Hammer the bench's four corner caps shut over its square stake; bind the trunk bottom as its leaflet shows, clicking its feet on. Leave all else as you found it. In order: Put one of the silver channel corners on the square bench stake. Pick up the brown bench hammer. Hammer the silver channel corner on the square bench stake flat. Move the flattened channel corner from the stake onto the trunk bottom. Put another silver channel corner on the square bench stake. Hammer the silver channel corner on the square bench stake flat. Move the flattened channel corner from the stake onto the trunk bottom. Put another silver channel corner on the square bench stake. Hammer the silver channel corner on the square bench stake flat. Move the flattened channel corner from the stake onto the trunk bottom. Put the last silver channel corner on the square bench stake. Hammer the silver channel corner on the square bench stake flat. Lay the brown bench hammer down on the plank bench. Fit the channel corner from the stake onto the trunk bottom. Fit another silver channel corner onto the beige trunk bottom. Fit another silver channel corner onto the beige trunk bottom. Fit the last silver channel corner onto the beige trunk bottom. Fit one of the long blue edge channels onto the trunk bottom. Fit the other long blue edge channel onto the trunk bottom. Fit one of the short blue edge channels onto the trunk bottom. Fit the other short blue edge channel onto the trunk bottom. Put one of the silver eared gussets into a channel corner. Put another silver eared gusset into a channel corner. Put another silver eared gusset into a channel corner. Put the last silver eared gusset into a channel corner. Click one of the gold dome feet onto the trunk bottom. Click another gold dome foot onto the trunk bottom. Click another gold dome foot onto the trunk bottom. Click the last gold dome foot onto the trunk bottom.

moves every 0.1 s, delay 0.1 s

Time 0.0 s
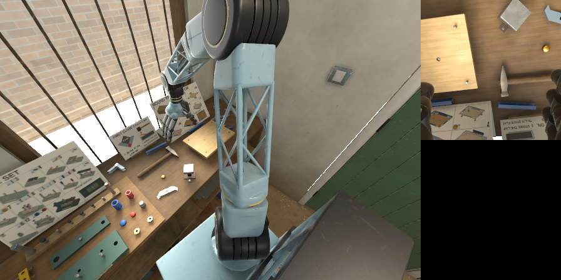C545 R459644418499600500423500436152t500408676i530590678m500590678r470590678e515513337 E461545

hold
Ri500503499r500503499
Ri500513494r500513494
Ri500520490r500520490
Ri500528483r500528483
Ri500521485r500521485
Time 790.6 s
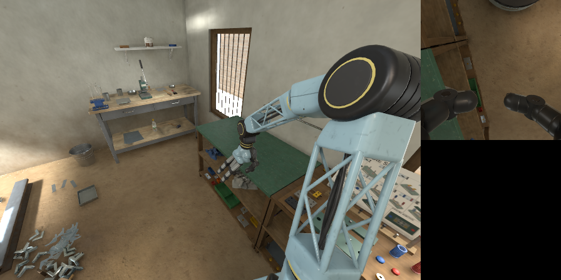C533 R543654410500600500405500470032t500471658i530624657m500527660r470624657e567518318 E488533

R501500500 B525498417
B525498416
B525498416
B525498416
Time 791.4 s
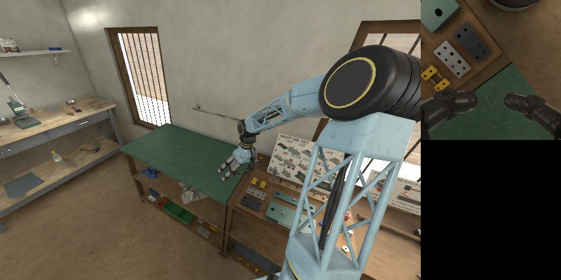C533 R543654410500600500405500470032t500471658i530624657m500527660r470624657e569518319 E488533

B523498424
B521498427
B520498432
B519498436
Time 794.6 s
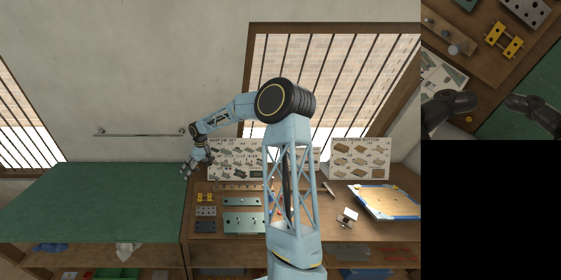C533 R484670433502600500418502443032t500471658i530624657m500527660r470624657e547541357 E488533

R469531534501495500500
R472530533502496500500
R482530534e486537529
R492529535
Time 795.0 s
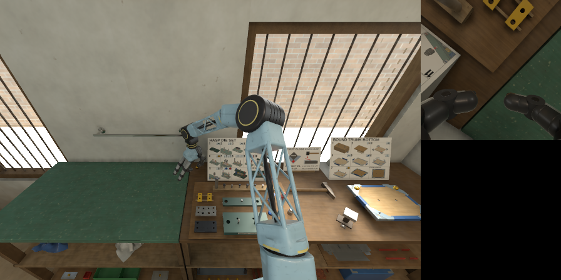C533 R472682446503600501421503438032t500471658i530624657m500527660r470624657e539557371 E488533

R498529536
R499528536t500501500m500499500
R499526535
R500523534
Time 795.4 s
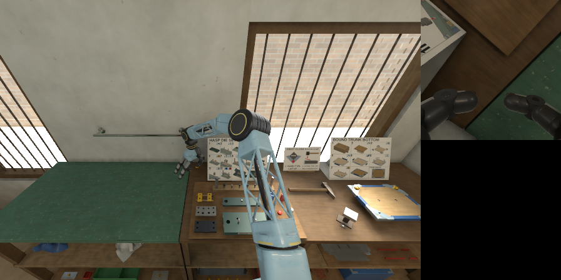C533 R471694461503600501421503438031t500472657i530624657m500526660r470624657e534573380 E488533

R501518533
R502513532
R502509528
R502508524501499500500
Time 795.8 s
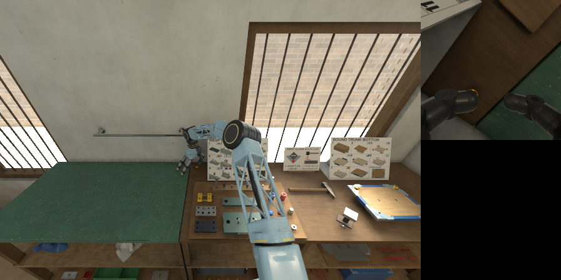C533 R471699472502600501421503438030t500472658i530624657m500526660r470624657e531583384 E488533

R501505514
hold
hold
hold
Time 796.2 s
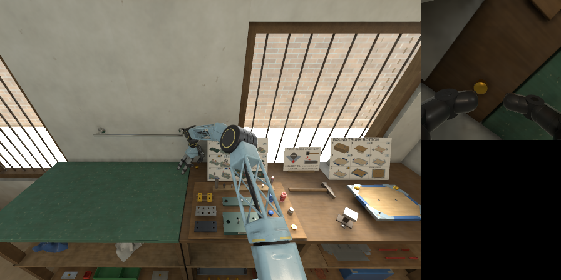C533 R471701477502600502422503438030t500472658i530624657m500526660r470624657e529589387 E488533

hold
hold
hold
R500500501
hold
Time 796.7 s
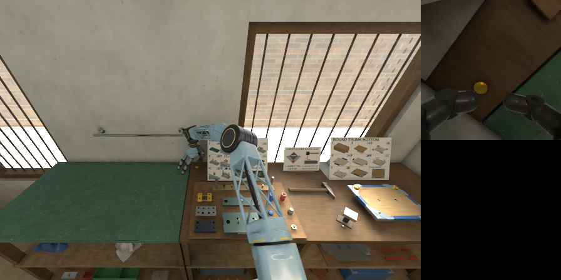C533 R471701477502600502422503438030t500472658i530624657m500526660r470624657e529589387 E488533

hold
hold
R502506507
R504512513499500501500
R504518512
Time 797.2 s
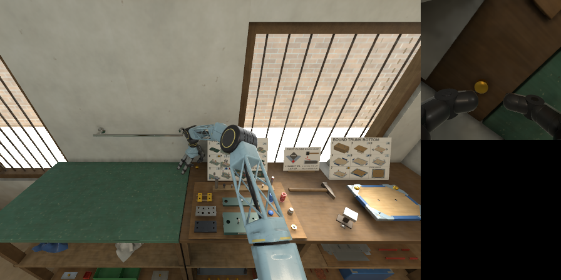C533 R471702479502600502422503438030t500472658i530624657m500526660r470624657e529590387 E488533

R503517507
R501514502
R500512501
R500511500
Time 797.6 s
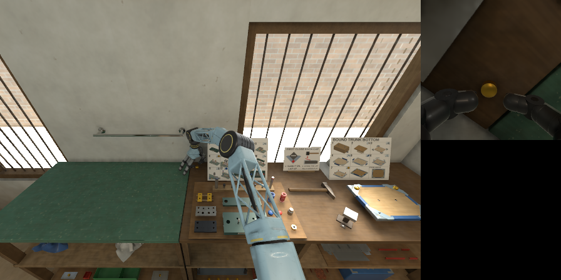C533 R473708482501600501422502438030t500472658i530624657m500526660r470624657e528598389 E488533

R500510500
R500507500
hold
hold
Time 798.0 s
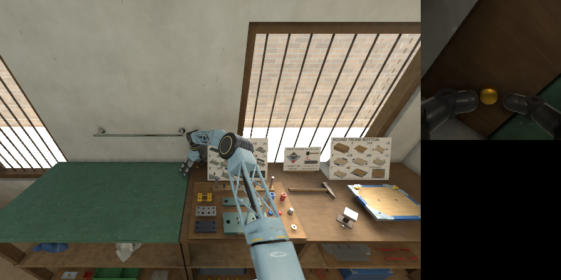C533 R472713482502600501422502438030t500472658i530624657m500526660r470624657e528600390 E488533

R501499500t500501500m500498500
Rt500505500m500495500
Rt500508500m500492500
Rt500510500m500495500
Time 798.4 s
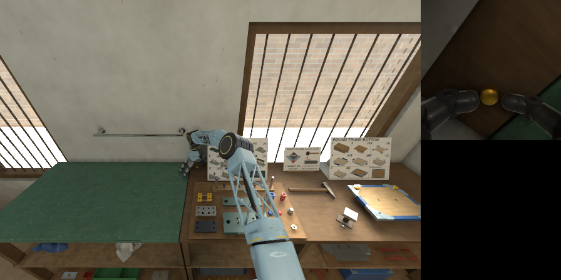C533 R473713482502600501422502438025t500474658i530624657m500523660r470624657e528600390 E488533

Rt500508500m500495500
Rt500497500m500499500
Rt500498498i500498502m500495497r500498502
Rt500500497i500494505m500491495r500494505
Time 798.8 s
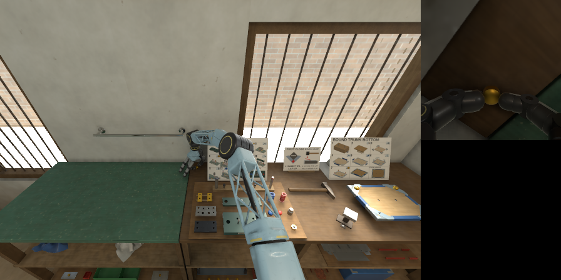C533 R473712482501600501422502438017t500479658i530624657m500519661r470624657e528600390 E488533

Rt500502498i500493506m500494497r500493506
Rt500504499i500492506r500492506
Rt500504498i500492506m500494498r500492506
Rt500505498i500492506r500492506
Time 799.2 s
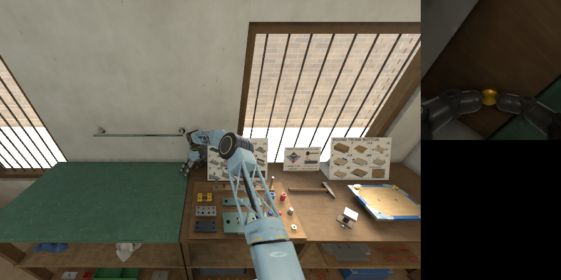C533 R473713482502600501422502438016t500477658i530616664m500517659r470616664e528600390 E488533

R500499500i500492505m500492497r500492505
R500497500t500506497i500492505m500491496r500492505
R500495500t500507497i500492505m500490496r500492505
R500492500i500492505r500492505
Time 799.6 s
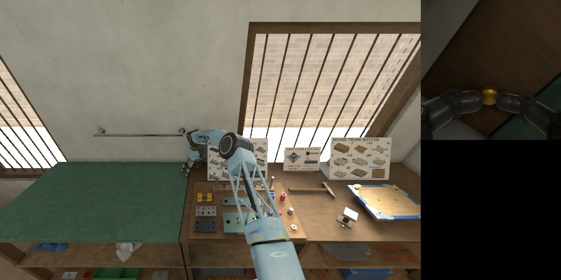C533 R473712482501600501422502438016t500478658i530607670m500517660r470608669e528600390 E488533

R500491499i500492505r500492505
R499489496i500493503r500492504
R499488493
R498487492
